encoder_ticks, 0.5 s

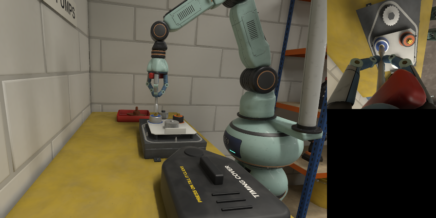R joints 5 12 108 0 53 -142, 433 -36 1060, 0 0 -100, -73 68 0, 6, tips 0 -11 145, 9 5 145, -10 5 146. Torso joints 296. Base. Camera 547 748 1161, -18 -96 -21, -98 17 5
2101,2182,3281,2052,2654,436,6,0,-11,145,9,5,145,-10,5,146,296,0,0,2048

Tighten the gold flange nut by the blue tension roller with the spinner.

2102,2188,3286,2053,2644,437,4,-2,6,135,-10,-4,132,12,-9,129,296,0,0,2048
